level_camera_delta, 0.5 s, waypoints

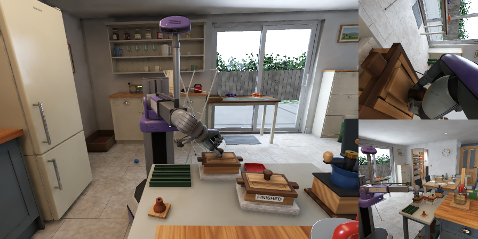R 167 356 691, 63 76 -18, 26 2 96, 0, tips 15 32 122, 17 62 122, 7 32 70, -8 29 64, -17 31 56. Base. Camera 458, -1 28 96, 100 2 0

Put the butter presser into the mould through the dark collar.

R500500501500500500507t499494500i499505501m500500500r500500500l501500500 B500500500
